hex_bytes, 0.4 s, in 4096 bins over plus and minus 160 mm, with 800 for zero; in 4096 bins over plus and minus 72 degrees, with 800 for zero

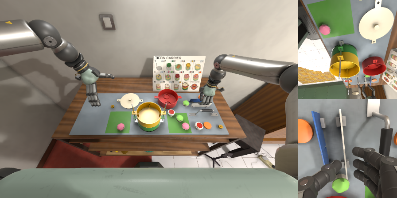R 397 603 450, -1 99 -10, 0 -10 -99, 18, tips 0 -19 145, 23 17 147, 0 17 146, -23 18 147. L -237 414 379, 37 93 -4, 25 -6 97, 126, tips 0 98 129, 23 -97 132, 0 -97 132, -23 -97 132. Base. Head 0 52. Camera 695, 0 79 61, 100 0 0

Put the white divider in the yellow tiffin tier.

8017C99B6800800800D9E800800800800800800800800800800800800802804802800800800000800800800800800800800800800800800800800800800800800
